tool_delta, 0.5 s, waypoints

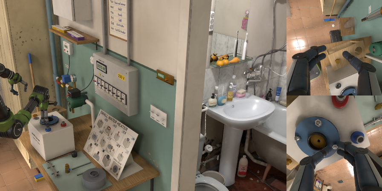R -620 968 1811, 0 100 -1, 21 -1 -98, 12, tips 0 -15 145, 12 14 147, -12 14 147. L -867 886 2089, 11 94 33, 91 -22 35, 42, tips 0 30 146, 12 -28 146, -12 -29 147. Base. Camera 1207, 0 40 92, 100 -1 0

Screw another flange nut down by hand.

R500501502501501367494t500505500i500495500m500495500 L500500500500500500501t500500499i500500500m500500500 B500500500
